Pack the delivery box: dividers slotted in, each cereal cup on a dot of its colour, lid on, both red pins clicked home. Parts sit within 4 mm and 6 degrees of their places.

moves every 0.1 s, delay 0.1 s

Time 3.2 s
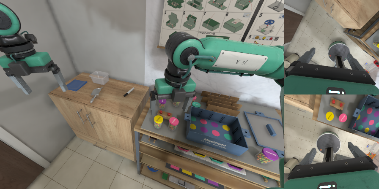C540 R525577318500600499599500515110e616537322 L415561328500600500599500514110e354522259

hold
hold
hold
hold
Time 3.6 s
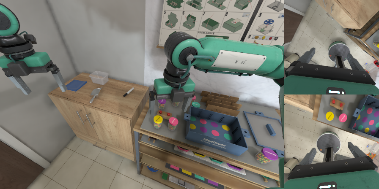C540 R525577318500600499599500515110e616537323 L415562328500600500599500514110e355522259

R508502503500504500460
R516505509501508500460
R528509517501514500460
R539513523501520500460
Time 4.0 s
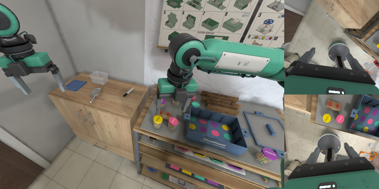C540 R531580322500600500600500503066e623540319 L415562328500600500599500514110e355522259

R545515526502523500460
R546516527502524499475e533514472
R545516528502525499500e528512473
R544515529503524500500e527512472
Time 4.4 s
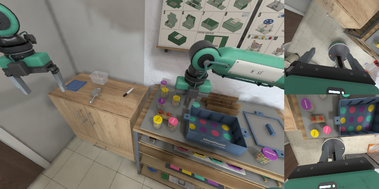C540 R550587335501600502594500467021e637547307 L415562328500600500599500514110e354522259

R545516528503524500500
R545516528503524500500
R545516528503524500500
R545515528503524500500
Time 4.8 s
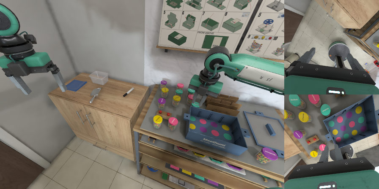C540 R570594348502600505576502435021e646552296 L415562328500600500599500514110e354522259

R544515528502525501500
R544516528503525501500
R544516528503524501500e506503489
R545515528503524501500
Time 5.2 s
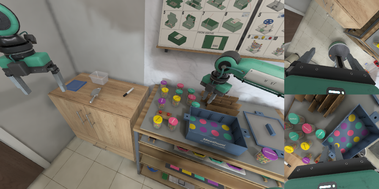C540 R589602361502600507547505412021e651555289 L415562328500600500599500514110e354522259

R544514528503524501500
R544515528503524501500
R544515529503524501500
R544515529504524501500
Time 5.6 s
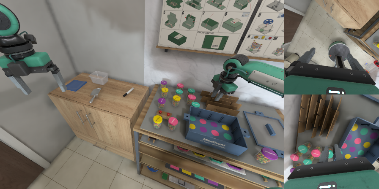C540 R609609374503600509511509401021e652558287 L415562328500600500599500514110e354522259

R543515528504524502500
R542515527503523502500
R537517525502521502500
R530519521500517502500e491502517
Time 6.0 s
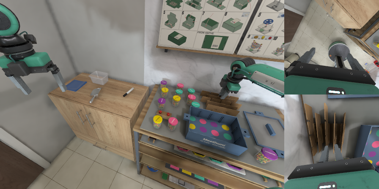C540 R628617386504599511476512404021e650560290 L415562328500600500599500514110e354522259

R518518514498511502500
R506515506497505501500
R500508501498501501500
hold
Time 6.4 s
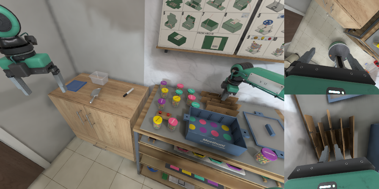C540 R633625390502600506466507406021e647562294 L415563327500600500599500514110e354523259

hold
hold
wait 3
R498498499
hold
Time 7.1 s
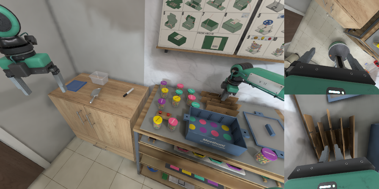C540 R633625390502600507466507406021e647562294 L415562328500600500599500514110e354523259

R498498499
hold
hold
hold
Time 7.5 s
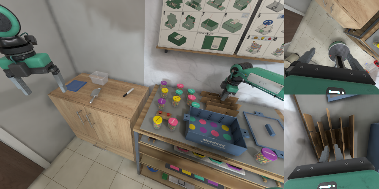C540 R632624390502600507466507406021e647562294 L415562328500600500599500514110e354523259

R499503497498500500500
R499508496497500501500
R499514495496500502500
R499517496496500502500
R499516497497500501500
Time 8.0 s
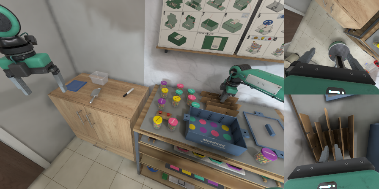C540 R632629388500600502466502406021e646563296 L415562328500600500599500514110e354523259

R500512498
R500505499
R499501499
hold
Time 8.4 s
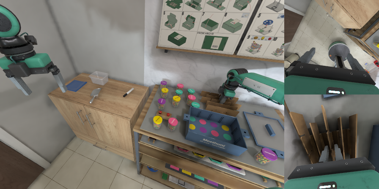C540 R632634388500600500466500406021e646564297 L415562327500600500599500514110e354523259

R499499499500500500479
hold
hold
hold
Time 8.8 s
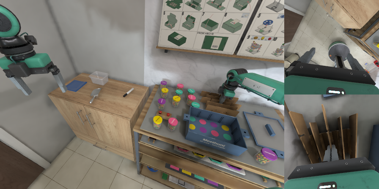C540 R632634388500600500466500406002e646565297 L415562328500600500599500514110e354523259

R500493499
R500483499501500499500
R499472499504500498500
R499462498509500497500
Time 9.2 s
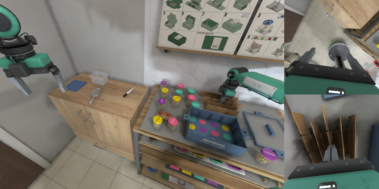C540 R632630388501600501466501406002e647563295 L415562327500600500599500514110e354523259

R496462493509501497500
R490468485
R481479475500502500500
R473490464498504501500
